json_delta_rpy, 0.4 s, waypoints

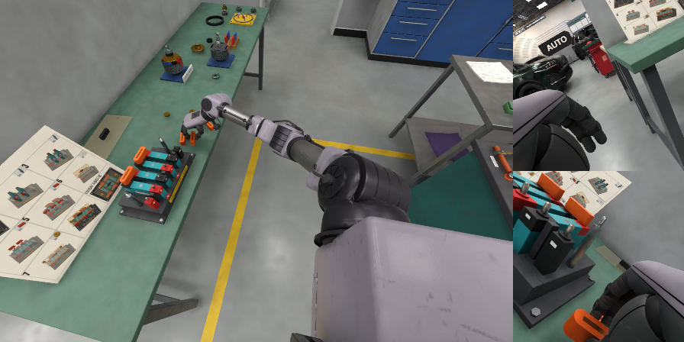R 569 -585 855, 25 8 -97, 92 29 26, 15, tips 15 32 124, 22 62 125, 5 62 125, -12 42 56, -28 39 51. L 229 276 798, 30 -14 -94, -95 -10 -29, 42, tips 15 -18 124, 23 -75 125, 5 -75 125, -13 -76 122, -34 -76 109. Base. Camera 173 -67 1527, 10 -51 -86, -98 -19 0

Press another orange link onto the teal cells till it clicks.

{"right": {"position": {"x": 0.6, "y": 11.9, "z": 71.6}, "rotation": {"roll": -0.1, "pitch": 0.2, "yaw": -0.5}, "grip": 0.00, "thumb": {"thumb_x": 3.4, "thumb_y": 28.4, "thumb_z": -12.2}, "index": {"index_x": -1.0, "index_y": -13.7, "index_z": -4.9}, "middle": {"middle_x": 0.0, "middle_y": -12.2, "middle_z": -5.2}, "ring": {"ring_x": 0.2, "ring_y": -0.8, "ring_z": 0.5}, "little": {"little_x": 0.3, "little_y": -0.3, "little_z": 0.7}}, "left": {"position": {"x": 0.0, "y": -0.2, "z": 0.0}, "thumb": {"thumb_x": 0.1, "thumb_y": 0.2, "thumb_z": 0.0}, "index": {"index_x": -0.2, "index_y": 0.3, "index_z": 0.0}, "middle": {"middle_x": 0.0, "middle_y": 0.7, "middle_z": -0.4}, "ring": {"ring_x": -0.1, "ring_y": 0.1, "ring_z": 0.0}, "little": {"little_x": -0.2, "little_y": 0.2, "little_z": 0.0}}, "base": {"forward": 0.1, "left": -0.2, "turn_left": 0.0}}
